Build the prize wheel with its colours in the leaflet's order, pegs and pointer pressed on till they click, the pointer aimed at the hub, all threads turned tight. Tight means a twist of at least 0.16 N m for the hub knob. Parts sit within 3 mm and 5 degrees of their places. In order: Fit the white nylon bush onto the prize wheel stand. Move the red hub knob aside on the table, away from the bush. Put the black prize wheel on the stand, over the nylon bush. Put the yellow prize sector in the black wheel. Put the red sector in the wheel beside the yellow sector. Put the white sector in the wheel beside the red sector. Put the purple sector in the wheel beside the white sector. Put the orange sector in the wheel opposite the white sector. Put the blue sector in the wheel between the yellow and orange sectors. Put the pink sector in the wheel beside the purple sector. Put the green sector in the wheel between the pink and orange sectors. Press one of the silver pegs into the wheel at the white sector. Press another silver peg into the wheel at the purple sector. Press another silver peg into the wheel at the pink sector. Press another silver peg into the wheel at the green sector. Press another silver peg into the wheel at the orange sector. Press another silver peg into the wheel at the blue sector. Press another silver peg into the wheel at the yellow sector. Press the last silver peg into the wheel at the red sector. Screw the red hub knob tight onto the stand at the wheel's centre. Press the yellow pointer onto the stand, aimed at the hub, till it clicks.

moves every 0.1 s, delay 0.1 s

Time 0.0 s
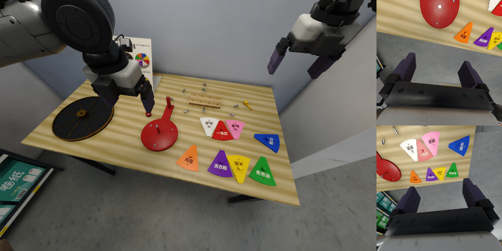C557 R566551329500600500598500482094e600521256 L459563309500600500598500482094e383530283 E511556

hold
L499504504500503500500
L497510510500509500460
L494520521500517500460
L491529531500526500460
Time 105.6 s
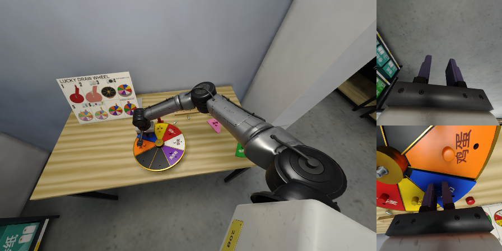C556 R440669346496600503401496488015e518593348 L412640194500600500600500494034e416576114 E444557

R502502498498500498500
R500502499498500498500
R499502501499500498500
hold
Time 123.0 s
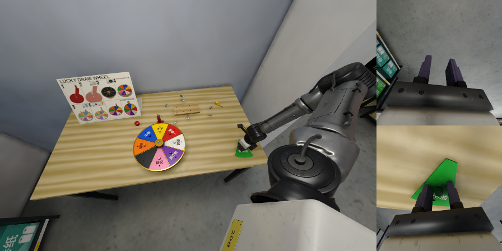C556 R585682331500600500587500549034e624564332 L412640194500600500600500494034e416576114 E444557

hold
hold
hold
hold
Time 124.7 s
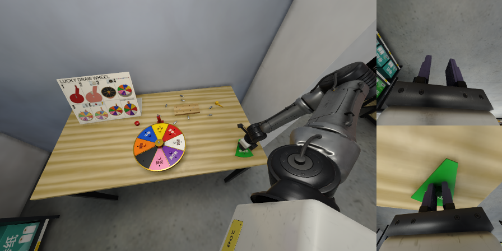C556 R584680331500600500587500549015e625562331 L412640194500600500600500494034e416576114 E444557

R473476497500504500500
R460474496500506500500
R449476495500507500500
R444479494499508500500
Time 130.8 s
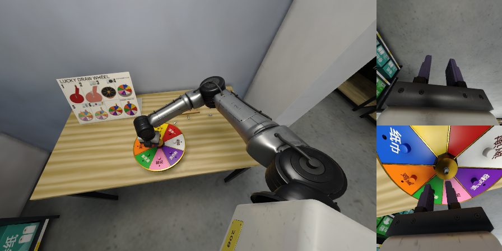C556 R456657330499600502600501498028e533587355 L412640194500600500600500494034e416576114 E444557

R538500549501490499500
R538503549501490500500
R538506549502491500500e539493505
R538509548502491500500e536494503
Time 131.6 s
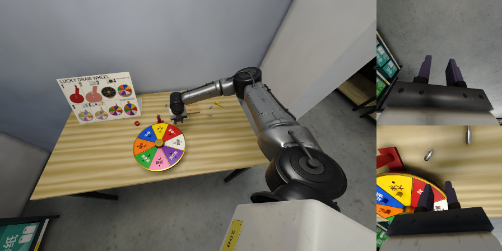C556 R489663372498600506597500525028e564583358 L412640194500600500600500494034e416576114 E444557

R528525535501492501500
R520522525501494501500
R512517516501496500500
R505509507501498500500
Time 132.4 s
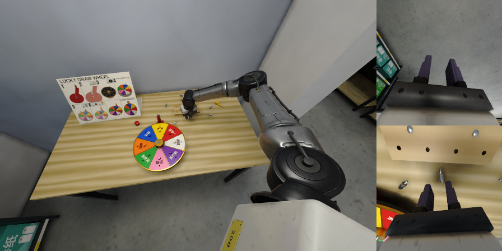C556 R500674386497600508593500537028e568586358 L412640194500600500600500494034e416576114 E444557

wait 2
R501503500500502500500
R502506501500505500500
R502511501500506500500
R502515500500506500500
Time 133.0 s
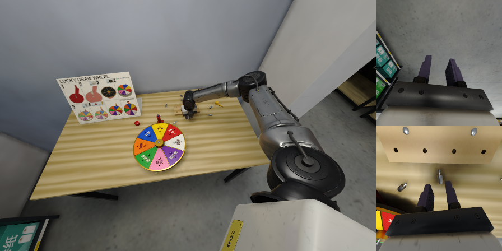C556 R501676386497600508595500531028e567588357 L412640194500600500600500494034e416576114 E444557

R502517500500505500500
R501516500500503500500
R501512500
R500508500
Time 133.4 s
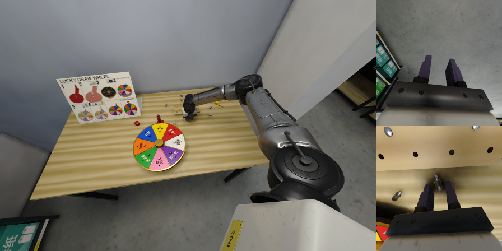C556 R501683386498600508596500527028e565591357 L412640194500600500600500494034e416576114 E444557

hold
hold
R500502500500500500472
hold
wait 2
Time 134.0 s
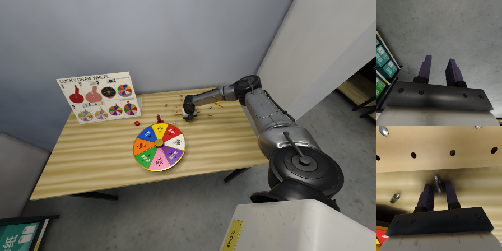C556 R501683386498600508596500526024e565591357 L412640194500600500600500494034e416576114 E444557

hold
hold
hold
hold
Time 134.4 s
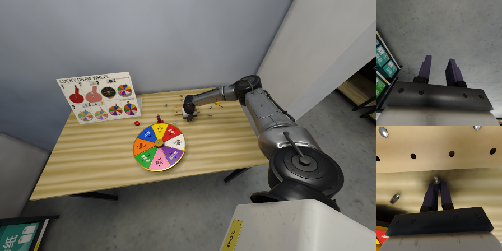C556 R501683387498600508596500527012e565591357 L412640194500600500600500494034e416576114 E444557

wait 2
R499498499
R499495499500499501500e502494501
R497489501502494502500
R495484502504487503500
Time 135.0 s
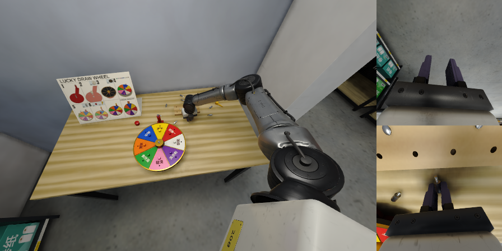C556 R501681387496599509595501530012e566589357 L412640194500600500600500494034e416576114 E444557

R490483502507476506500
R486484503510467509500
R483485502514460509500
R482486501517456509500
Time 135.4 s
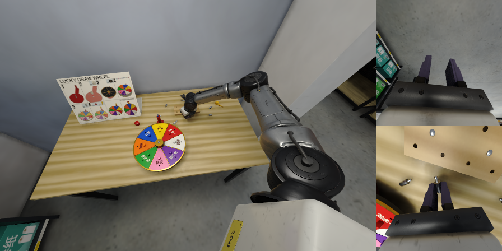C556 R495674388479596518572503569012e571587357 L412640194500600500600500494034e416576114 E444557

R481486499518455509500e509493500
R482486497519456508500e508492500
R483486493521457508500
R484486490523458508500
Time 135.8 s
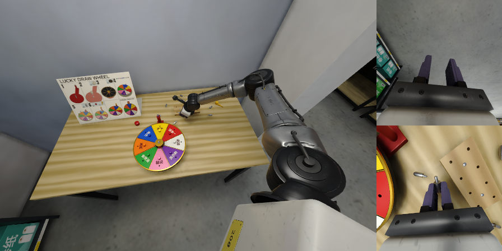C556 R487668386454586522516483597012e574584357 L412640194500600500600500494034e416576114 E444557

R485487488525458508500
R486486486526459508500
R488487484527460508500
R490488481528461508500
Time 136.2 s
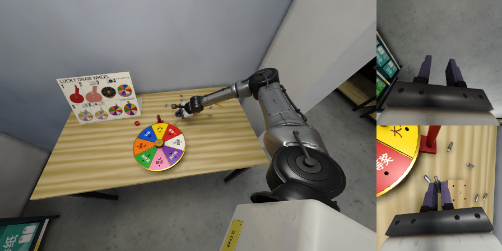C556 R481662380432572518464447577012e578583357 L412640194500600500600500494034e416576114 E444557

R491489478529462509500
R493491475530463509500
R496493473531463510500
R498494471531464511500
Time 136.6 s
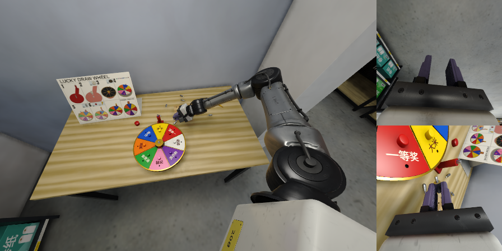C556 R478658370417556504445419519012e580583356 L412640194500600500600500494034e416576114 E444557

R501495470531465513500
R503497469531466514500
R505498469532468516500
R506499469533469518500
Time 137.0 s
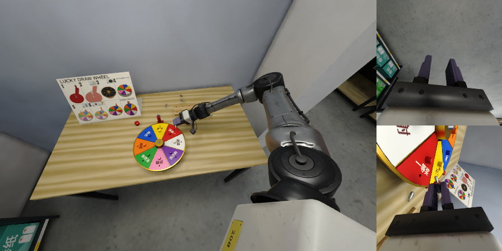C556 R479657357411542483469416456012e584588354 L412640194500600500600500494034e416576114 E444557

R508500469534471521500e504512496
R509500470534473523500
R509500473534477526500
R510502475533480527500
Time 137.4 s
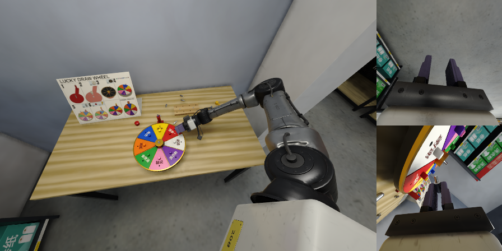C556 R483657344410525464519448417012e587593352 L412640194500600500600500494034e416576114 E444557

R510504478531484527500
R509505482527487525500
R507506488519492519500
R504505493512496511500
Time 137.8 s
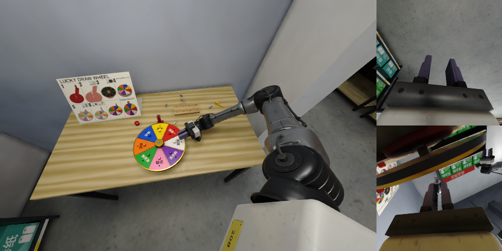C556 R487659337412510454546493411012e588600349 L412640194500600500600500494034e416576114 E444557

R501503498506498505500
R500501500
hold
hold
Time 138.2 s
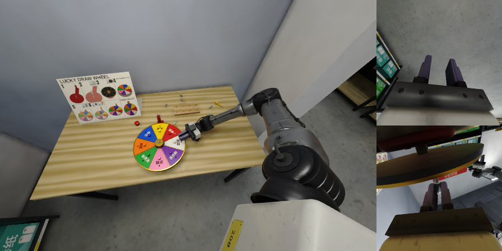C556 R487660336412509453548500412012e588601349 L412640194500600500600500494034e416576114 E444557

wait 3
R501501498
R503503497
R503504497
R502503498
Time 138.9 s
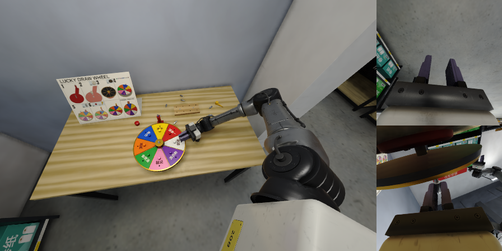C556 R488660335412509453548500412012e588601349 L412640194500600500600500494034e416576114 E444557

R501503499
R500504499
R500505500
R500506500
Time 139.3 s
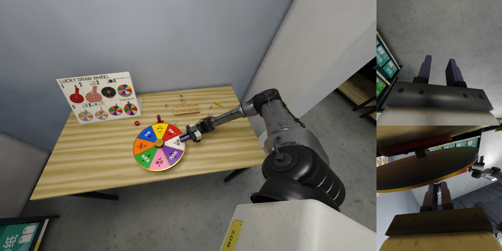C556 R488662335412509453548500412012e588602348 L412640194500600500600500494034e416576114 E444557

R500506500e496501501
R500505500
R500504500
R500504500
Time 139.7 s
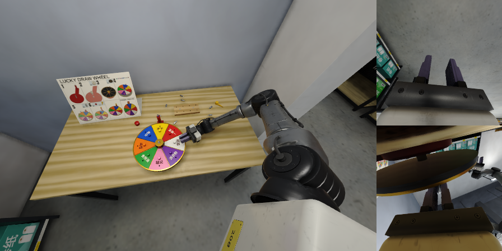C556 R488664335412508453548500412012e586603348 L412640194500600500600500494034e416576114 E444557

R500504500
hold
hold
R500504499
R500506499
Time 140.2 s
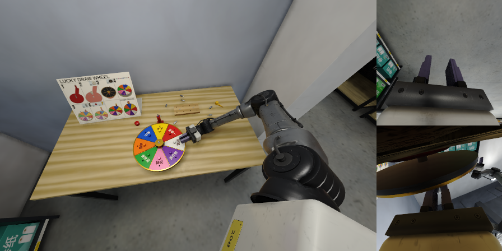C556 R488665335412508452548500412012e586604348 L412640194500600500600500494034e416576114 E444557

R500508499
R500509499
hold
hold
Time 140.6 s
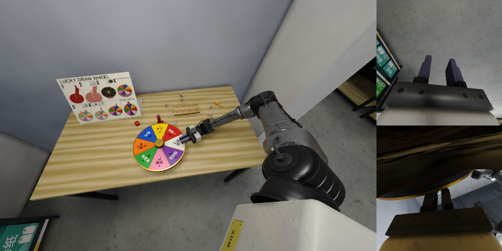C556 R488666335412507452548500412012e586605348 L412640194500600500600500494034e416576114 E444557

R500503500
R500502501
R499500505
R498499511
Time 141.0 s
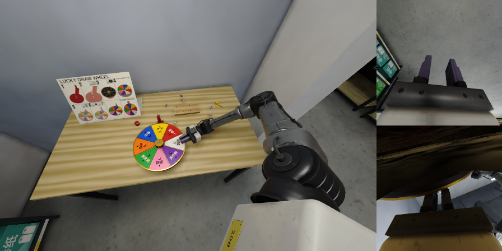C556 R488666335413508452548500412012e585604348 L412640194500600500600500494034e416576114 E444557

R495498518
R493498522
R490499524
R488500524
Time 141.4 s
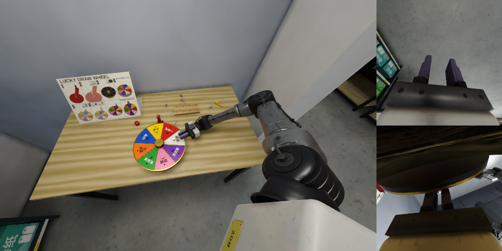C556 R486665344412509452548500412012e582605349 L412640194500600500600500494034e416576114 E444557

R485500523
R484500522
R483500519
R485500515
